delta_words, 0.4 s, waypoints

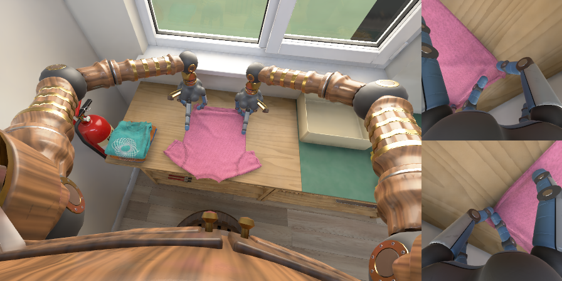R 186 834 606, 0 100 0, -99 0 16, 0, tips 0 -8 181, 115 0 177, 0 10 179, -115 0 177. L -93 796 625, 0 100 1, -99 -1 16, 36, tips 0 28 179, 146 0 158, 0 -28 179, -146 0 157. Base. Camera 1705, 0 88 47, 100 0 0

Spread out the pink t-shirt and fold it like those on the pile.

R right 0t500531478i500500499m500461470r500500500 L right 11 up 19 near 85 tipaway 0 close 1t500500500i500500500m500500500r500500500 B500500500
